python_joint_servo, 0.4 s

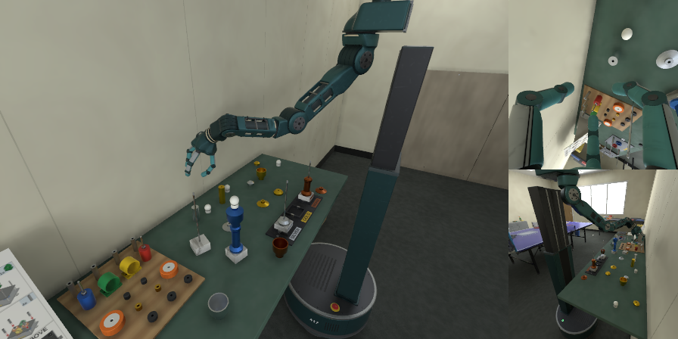R joints -55 46 55 -47 -65 -93, 526 491 248, 33 33 -88, -92 31 -23, 67, tips 0 -42 153, 36 21 152, -36 21 152. Torso joints 802. Base. Camera -99 1095 697, 44 -76 -47, -86 -50 1
arm.servo_j([-0.962, 0.797, 0.954, -0.823, -1.131, -1.628])
arm.gripper.move(0.067)
arm.move_thumb(0.000, -0.042, 0.153)
arm.move_index(0.036, 0.021, 0.152)
arm.move_middle(-0.036, 0.021, 0.152)
torso.move(0.802)
base.move(0.000, 0.000, 0.000)

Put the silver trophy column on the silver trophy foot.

arm.servo_j([-0.962, 0.796, 0.952, -0.824, -1.130, -1.627])
arm.move_thumb(0.000, -0.043, 0.153)
arm.move_index(0.036, 0.021, 0.153)
torso.move(0.757)
